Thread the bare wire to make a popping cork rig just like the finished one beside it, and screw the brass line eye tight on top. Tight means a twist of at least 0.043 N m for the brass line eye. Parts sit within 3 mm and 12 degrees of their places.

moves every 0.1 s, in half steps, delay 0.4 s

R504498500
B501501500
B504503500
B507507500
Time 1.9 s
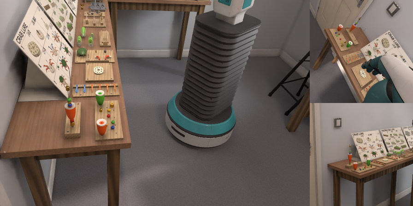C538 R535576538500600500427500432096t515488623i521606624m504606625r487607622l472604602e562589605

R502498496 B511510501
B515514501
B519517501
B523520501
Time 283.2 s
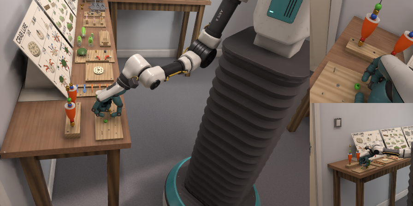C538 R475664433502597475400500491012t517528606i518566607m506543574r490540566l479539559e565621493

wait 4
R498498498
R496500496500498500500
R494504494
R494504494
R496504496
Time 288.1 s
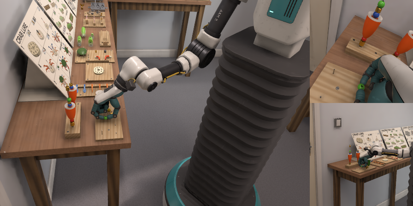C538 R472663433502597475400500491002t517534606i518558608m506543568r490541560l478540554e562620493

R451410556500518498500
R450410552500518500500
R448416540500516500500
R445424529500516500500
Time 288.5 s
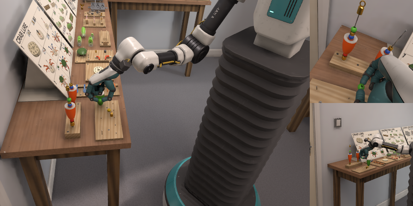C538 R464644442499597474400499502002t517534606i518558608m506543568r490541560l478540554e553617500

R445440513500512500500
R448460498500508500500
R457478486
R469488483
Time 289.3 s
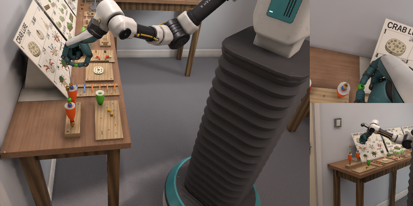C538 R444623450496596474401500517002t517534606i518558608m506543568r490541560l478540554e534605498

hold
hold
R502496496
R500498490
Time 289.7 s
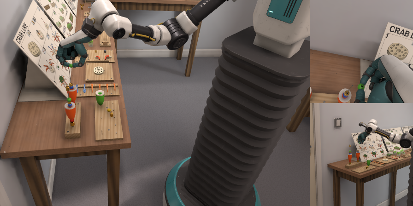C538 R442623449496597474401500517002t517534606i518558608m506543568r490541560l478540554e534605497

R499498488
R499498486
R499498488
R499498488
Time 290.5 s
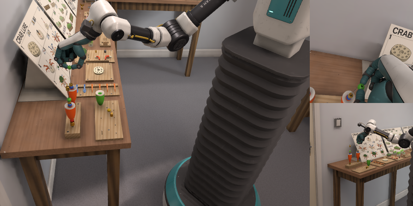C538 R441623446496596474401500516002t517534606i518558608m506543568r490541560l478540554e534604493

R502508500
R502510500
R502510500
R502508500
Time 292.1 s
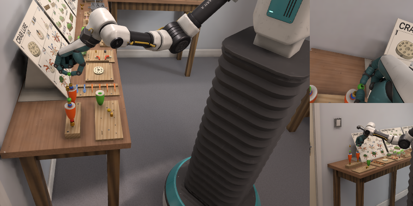C538 R441629444496596474401500517003t517534606i519558608m506544567r490542560l478540554e535606491

R504532504
R500530502
R502524498
R502518500
R504506498
hold
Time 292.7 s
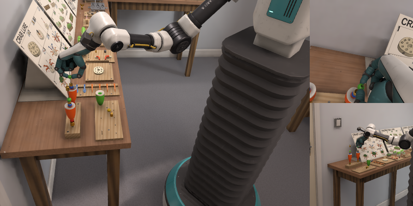C538 R441634445496597474401500516003t517534606i519558608m506544567r490542560l478540554e536607492

R504496500
hold
hold
hold
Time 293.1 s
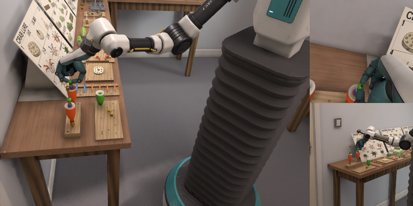C538 R441637445496597474401500516003t517534606i519558607m506544567r490542560l478540554e537607492

hold
hold
Ri500498499
Rt500501500i500499500
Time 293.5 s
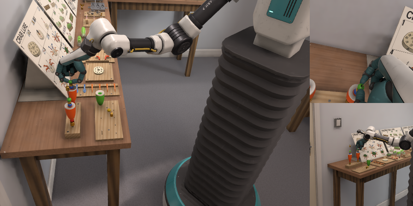C538 R441637445496596474401500517003t517534606i519558607m506544567r490542560l478540554e537607492

Rt500499500i500501500
Rt500496501i500503500
Rt500494501i500505499
Rt500494500i499507499m500499503r500500502l500500502
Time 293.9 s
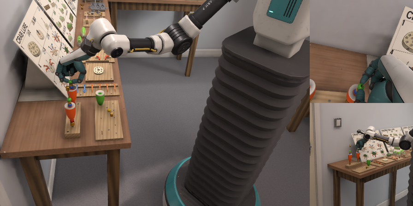C538 R441637445496596474401500517003t517534606i519559608m506544567r490542560l478540554e537607492

Rt500498499i499505500m500499505r500498503
Rm500500505r500498504l500500503
Rt500501500m500500504
R509492512r500500502
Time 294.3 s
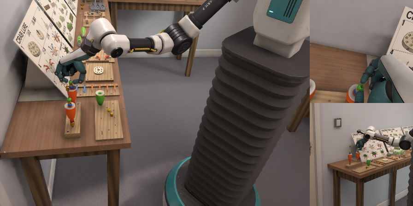C538 R441637445496596474401500517011t517528607i518563607m506544568r490542560l478540555e537607492

R519488527r500500502l500500501
R547488530m500500501
R575490521
R584496506504488502500r500501501l501499501
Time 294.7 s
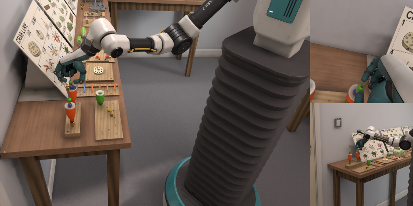C538 R441637446496596474401500517012t517528606i518566607m506543573r490540564l478540558e537607493

R570500495506476502500
R555508488508466502500
R545514488510460502500
R537518490510460502500
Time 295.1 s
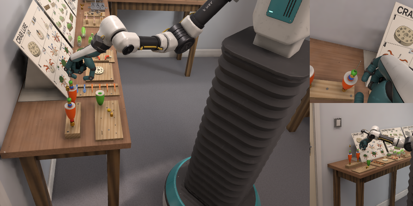C538 R453636450495597475401499515012t517528606i518566608m506543574r490540566l478540558e544612503

R535520490508460504500
R533526487508460504500
R531530487508460504500
R527532487510460502500
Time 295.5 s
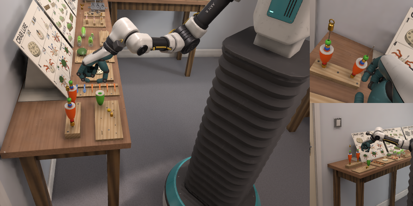C538 R462639448499598480401497490012t517528606i518566608m506543574r490540566l479539559e549614508

R527534489510462502500
R523536489508462504500
R521536489508462504500
R521534487508460504500
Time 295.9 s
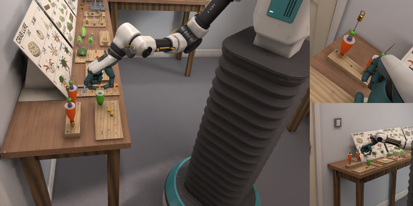C538 R468645446501599486407496463012t517528606i518566608m506543574r490540566l479539559e552615511

R523534487510460502500
R525536487508460502500
R525536487508462504500
R521530487508466504500
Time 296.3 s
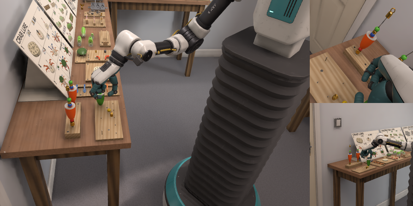C538 R472653444501600493422497437012t517528606i518566608m506543574r490540566l479539559e553615511

R517524489506472502500
R510514490504484502500
hold
R504498498500498500500
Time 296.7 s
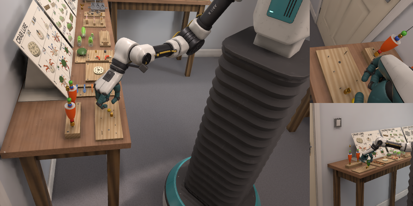C538 R476660442500600499440499420012t517528606i518566608m506543574r490540566l479539559e554616509

hold
hold
hold
R502500500
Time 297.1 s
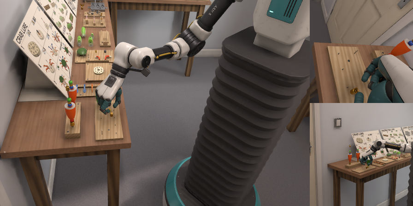C538 R477662441499600500444500417012t517528606i518566608m506543574r490540566l479539559e554617508

R502504500
R502506500
R500508500
R500508500
R500506500
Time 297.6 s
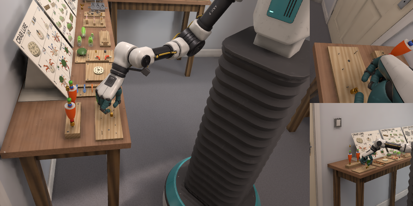C538 R477662441499600500445500417012t517528606i518566608m506543574r490540566l479539559e554616508

R500506500
R500508500
R502510500
R502510500
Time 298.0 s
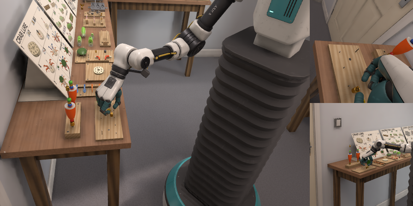C538 R477664442500600500445500417012t517528606i518566608m506543574r490540566l479539559e555617508

R502510500
R500508500
R500506500
R502506500
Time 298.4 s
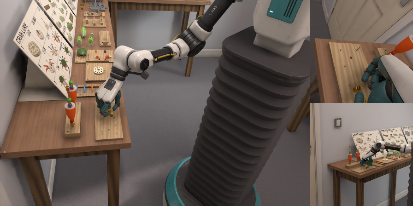C538 R477666442500600500445500417012t517528606i518566608m506543574r490540566l479539559e555617507

R504506500
R502504500
R502504500
R500504498
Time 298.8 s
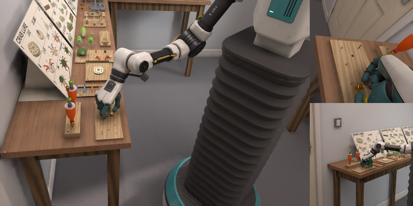C538 R476668442499600500445500417012t517528606i518566608m506543574r490540566l479539559e555617507

R502504498
hold
R502496500
hold
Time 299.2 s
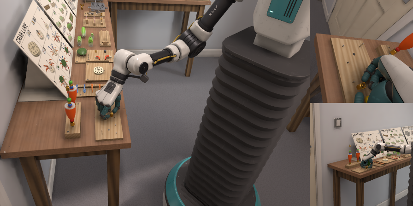C538 R476670442500600500445500417012t517528606i518566608m506543574r490540566l479539559e555617506

hold
hold
hold
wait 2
R502498498
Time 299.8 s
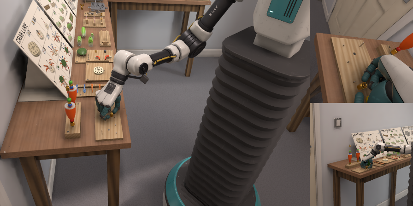C538 R476670442499600500445500417012t517528606i518566607m506543574r490540566l479539559e555617506

R502496496
R504498496
R504500496
R504502498
R502496500
R502496500
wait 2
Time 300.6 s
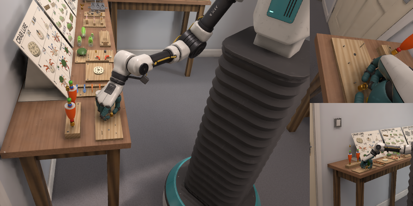C538 R477670442499600500445500417012t517528606i518566607m506543574r490540566l479539559e556617506

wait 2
Rt500501500i500499500
R502498498t500505500i500495500
hold
Ri500495500
Ri500495501
Rt500501500
Rt500497500i500495500
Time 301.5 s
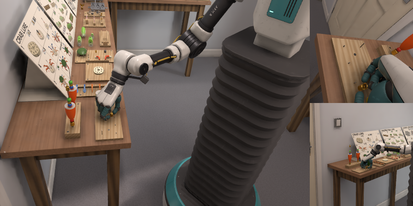C538 R477670441499600500445500417006t517532606i518562607m506543574r490540566l479539559e556617506

Ri501495500
Ri501495500
Ri500495500
Rt500502499i500499499
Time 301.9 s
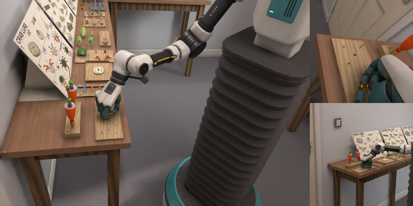C538 R477670441499600500445500417003t517533607i518558608m506543574r490540566l479539559e556617506

Rt501505498i501498498m500500498r500500498l500500499
Rm500500497r500500497l500500497
Ri500497499m500500497l501500497
Rm500500497r500500497
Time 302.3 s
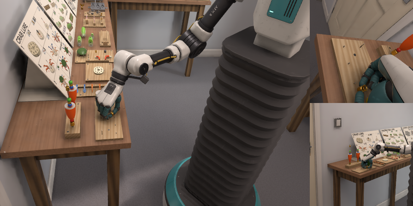C538 R477670441499600500445500417004t517530606i519554608m506543574r490540566l479539559e555617506

Rm500500497r500500497l501501498
Ri501496498m500500497l500500498
Rt499502499m500500497r500500497l500500498
Rm500500497l500500498
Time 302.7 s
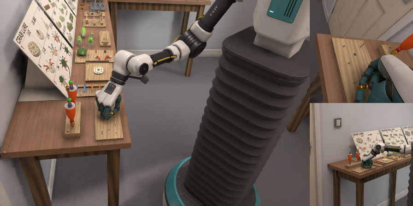C538 R477670442500600500445500417001t518533606i519555608m506544571r490540563l479540556e556617506

hold
R502494498m500501498r500501498l500501499
R502488498
R502476498
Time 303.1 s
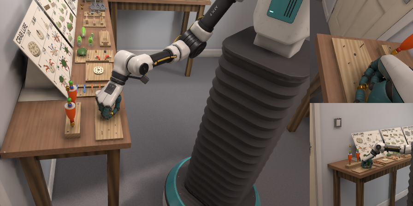C538 R477670442499600500445500417001t518533606i519555608m506544567r490540560l479540554e556617506

R502464498m500500499r500501499l500501499
R500442500
R496416500
R484396501
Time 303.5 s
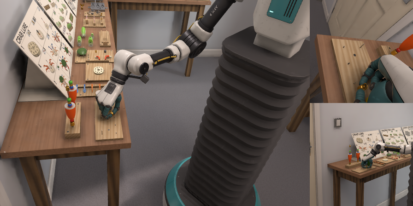C538 R477668441499600500445500417001t518534606i519555608m506545565r490541558l478541553e555617506

R468390503500502500500
R448392506
R432396505
R422402506
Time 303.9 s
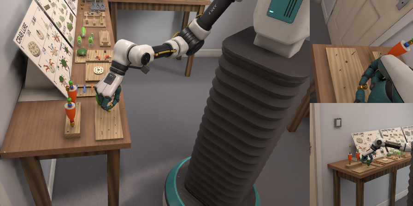C538 R475652442499600500444500417001t518534606i519555608m506544564r490542557l478542552e551615510

R417406510
R419416512500502500500
R421432512
R429456511
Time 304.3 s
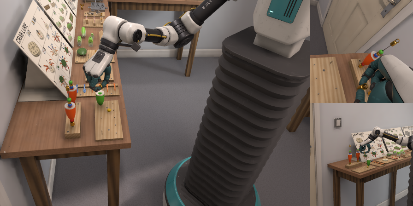C538 R463635443499600500444500417001t518534606i519555608m506544564r490542557l478542552e538606509

R436478509
R450494508
R464500504
R480502503
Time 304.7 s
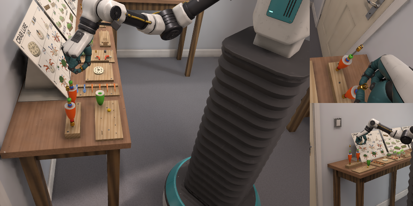C538 R447622445500600500443500418001t517534606i519555608m506544564r490542557l478542552e526597503

hold
hold
hold
hold
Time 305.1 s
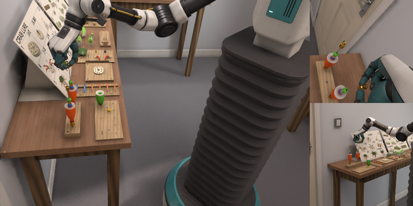C538 R438622446500600500443500418001t517534606i519555608m506544564r490542557l478542552e522592498

hold
R504496500
hold
hold
R506496500
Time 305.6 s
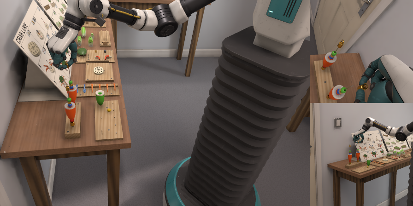C538 R438622447499600500443500418001t517534606i519555608m506544564r490542557l478542552e522592498

R508498496
R510498492
R510500490
R512500493
R512502495
R510502494
R508504494
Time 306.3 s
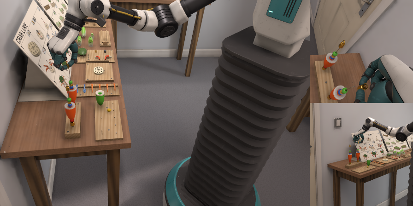C538 R439622445500600500443500418001t517534606i519555608m506544564r490542557l478542552e523593498

R506506496
R506508498
R504508500
R504496500
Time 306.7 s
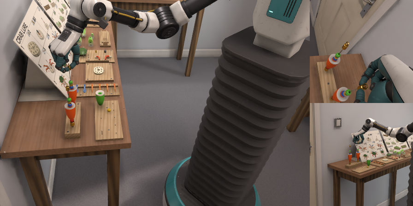C538 R441624444499600500443500418001t517534606i519555608m506544564r490542557l478542552e524594497

hold
R502492500
hold
hold
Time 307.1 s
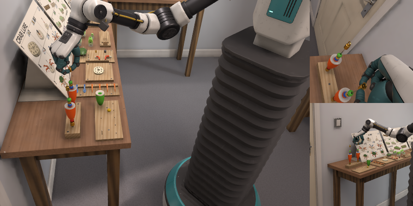C538 R441625444499600500443500418001t518534606i519555608m506544564r490542557l478542552e524595497

hold
R502488504
R498482506498500500500
R494482510
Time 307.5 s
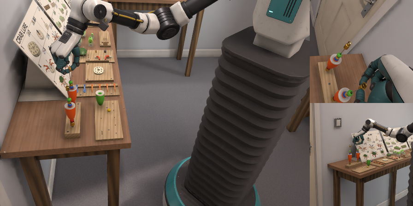C538 R441624444500600500443500418001t518534606i519555608m506544564r490542557l478542552e524595497

R491488514
R493492512
hold
hold
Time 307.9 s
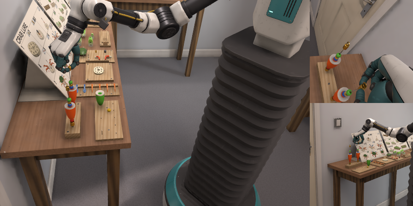C538 R440623445500600499443499418001t518534606i519555608m506544564r490542557l478542552e523594498

hold
R504496496
R506498494
R508498492
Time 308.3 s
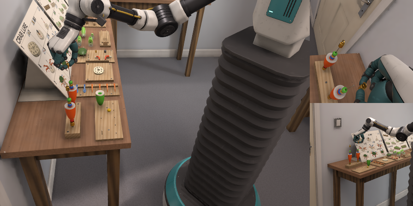C538 R439622447500600499443499418001t518534606i519555608m506544564r490542557l478542552e522593499

R508498492t499500499i501495497r500501500
R508498492
R508500492
R508502492
R506506494
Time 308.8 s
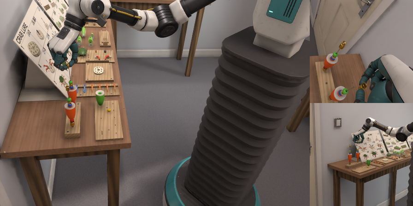C538 R440622445500600499443499418001t517534606i519555608m506544564r490542557l478542552e523593498

R504506496
R504508498
R502508500
R504506500
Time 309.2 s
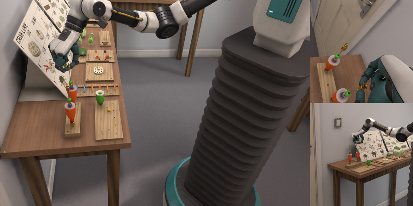C538 R440623444500600499443499418002t517533606i519554607m506544564r490542557l478542552e523594497

R504504500
hold
hold
hold
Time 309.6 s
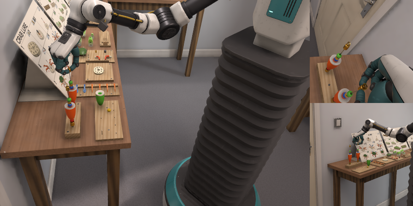C538 R440626444500600499443499418002t517533606i519555608m506544564r490542557l478542552e524595497

R502498502500508500500t501504498i501493496
R502498504502524500500m500500499r499501499
R504498504502538500500t501505498l500500499
R506498504500542500500t500504498
